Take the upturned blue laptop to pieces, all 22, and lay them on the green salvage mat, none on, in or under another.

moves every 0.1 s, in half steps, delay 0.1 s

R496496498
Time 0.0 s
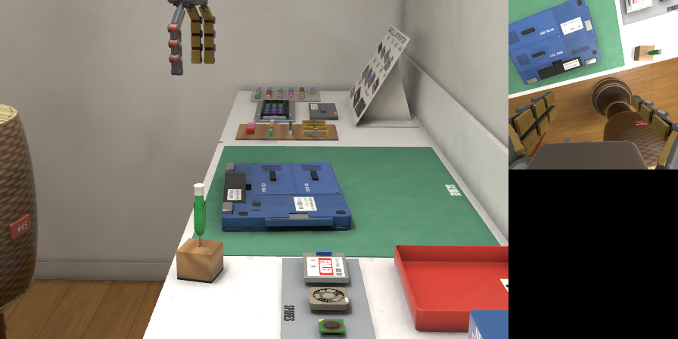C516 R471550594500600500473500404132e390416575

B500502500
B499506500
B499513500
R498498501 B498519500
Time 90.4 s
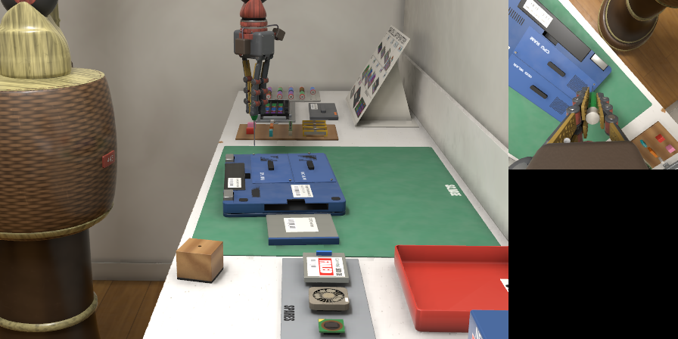C516 R501588690500600500437500578013e436436683

R489498499500544500500
R493498498500516500500
hold
hold
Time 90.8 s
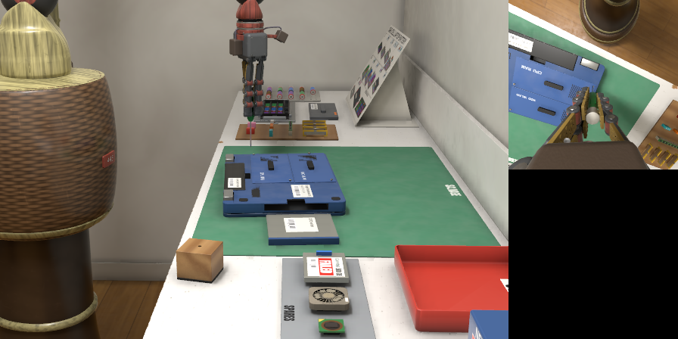C516 R499588690500600500461500592013e435435683

R504506502
R508514506
R508518506
R504514502
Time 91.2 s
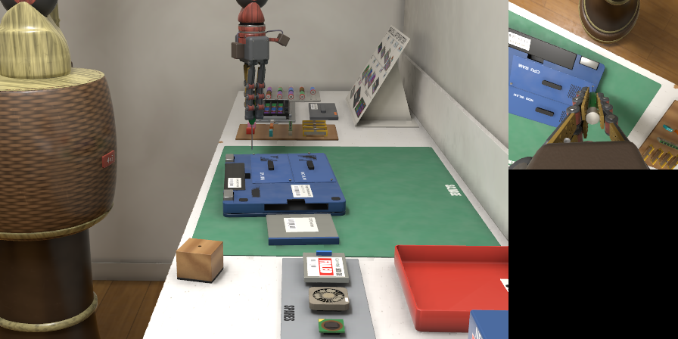C516 R501591691500600500460500592013e437437684

R496514498
R495514497500502497500
R495514497
R496514498500500500500
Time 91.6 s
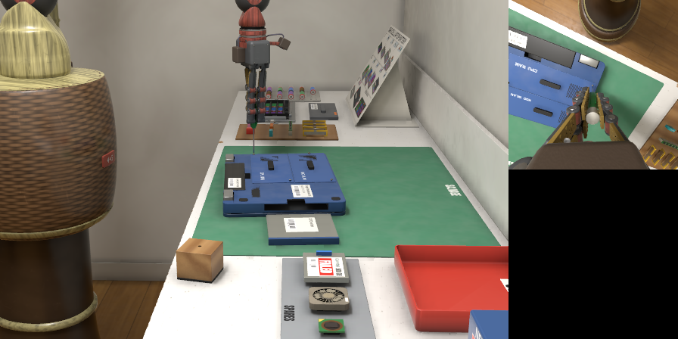C516 R501593691501600500461500592013e439438684

hold
hold
R495522497500450500500
R495528497502402499500
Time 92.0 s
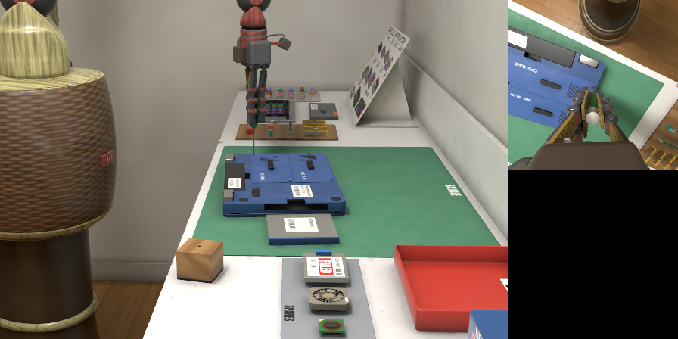C516 R501593691500600500458500591013e439439684

R493528495502378499500
R492528497500376497500
R493530495500374497500
R495530497500374497500
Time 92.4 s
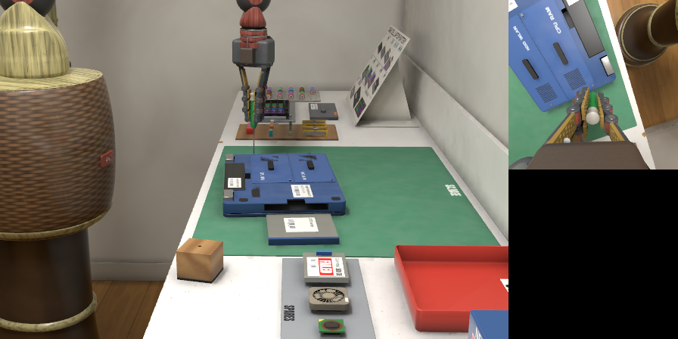C516 R501593691500600500404500528013e440439684

R496530495502376499500
R496530495502376499500
R496530495500374497500
R495528497502374496500
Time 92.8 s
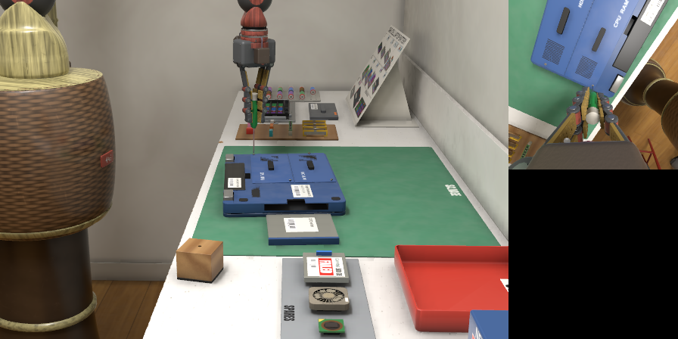C516 R501593690498600501418499443013e440440684

R495522497502374496500
R496514498500376497500
R496508498500376497500
R496504498500374497500
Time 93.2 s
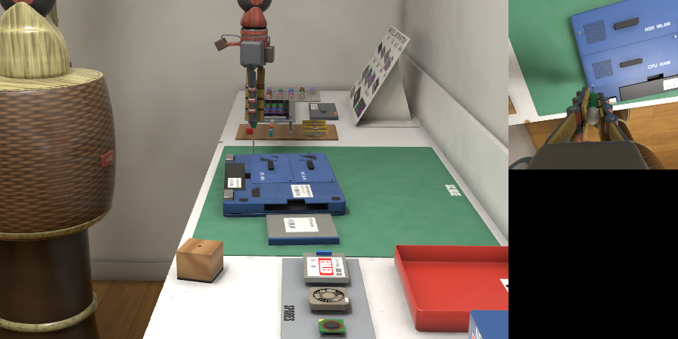C516 R501592690499600500493500400013e440439684

R496504498503374497500
R497504500502376499500
R497504500502376499500
R497504500502374499500
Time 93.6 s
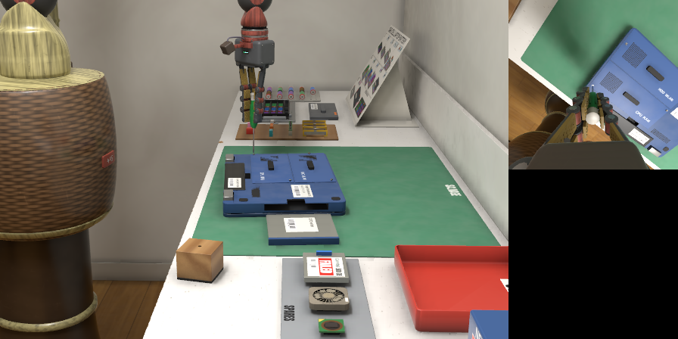C516 R502592690499600500573501431013e439439684

R496504501502374499500
R496504501502376499500
R496504501502376499500
R496504501502374499500
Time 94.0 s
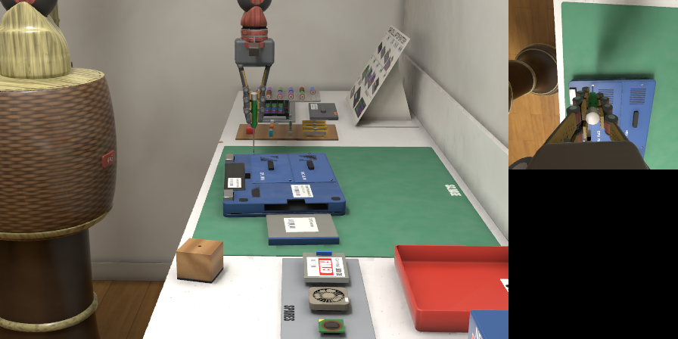C516 R502592690499600499599501513013e439439684

R494504500502374499500
R494504500502384499500
R494498500501424502500
R496492498500478500500
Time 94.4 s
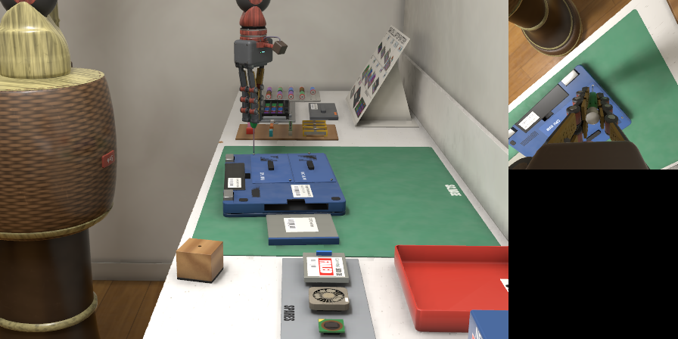C516 R501592691500600499557500582013e439439684

R496490498500542500500
R497492497500594500500
R496496495500618500500
R497496497500622500500
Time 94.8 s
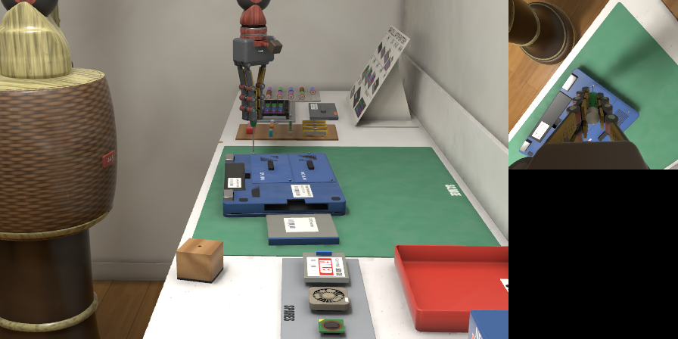C516 R501592691500600500584501555013e438438684

R499496498500622500500
R499496498500622500500
R497498497500622500500
R497498497500624500500
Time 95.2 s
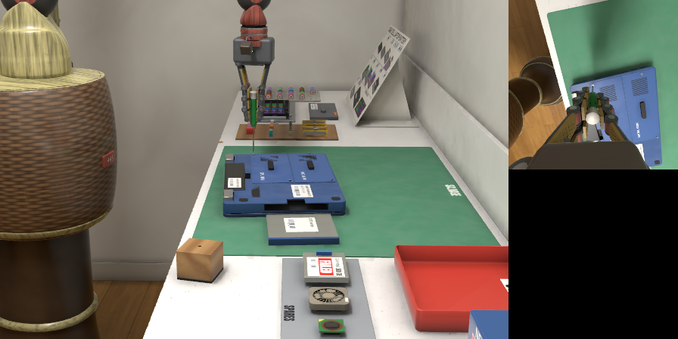C516 R501592690500600500595500470013e438438684

R496496498500624500500
R496496498498622501500
R496496498498622501500
R496498498500624500500
